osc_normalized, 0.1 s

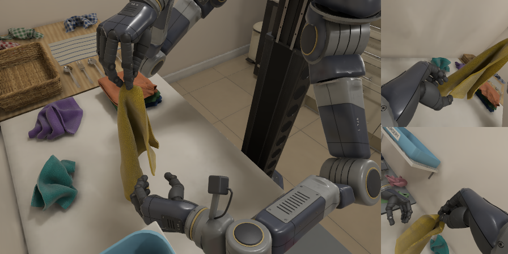R 491 77 1151, 36 21 -91, 78 47 42, 0, tips 13 42 124, 22 50 126, 1 51 126, -12 47 122, -27 49 109. L 505 176 961, -31 -88 -37, -94 33 0, 34, tips 14 -22 124, 21 -71 126, 4 -72 125, -12 -72 121, -27 -73 109. Base. Camera 604 459 1415, -39 -59 -71, -83 55 0

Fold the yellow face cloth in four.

[0.000, 0.000, 0.000, 0.000, 0.000, 0.000, 1.00, 0.000, 0.000, 0.000, 0.000, 0.000, 0.000, 0.000, 0.000, 0.000, 0.000, 0.000, 0.000, 0.000, 0.000, 0.000, -0.010, -0.031, -0.018, 0.000, 0.000, 0.000, 0.29, 0.000, 0.000, 0.000, 0.000, 0.000, 0.000, 0.000, 0.000, 0.000, 0.000, 0.000, 0.000, 0.000, 0.000, 0.000, 0.000, 0.000, 0.000]
